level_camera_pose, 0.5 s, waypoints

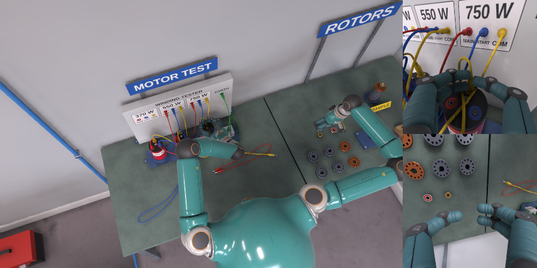R 493 1356 663, -22 98 3, -94 -20 -29, 23, tips 0 -20 129, 12 19 131, -12 19 130. L -57 1371 715, -62 17 77, 78 4 62, 3, tips 0 12 130, 12 -7 131, -12 -9 132. Base. Camera 1548, -5 90 43, 100 5 0
R623839416478598503406480471023t500500500i500500500m500500500 L486843429438517577578504562003t500500500i500500500m500500500 B500500500

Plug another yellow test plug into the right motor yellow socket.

R623839416479598502406480471023t500499500 L485847428438518576578504562000t500477481i500518488m500522485 B499500500
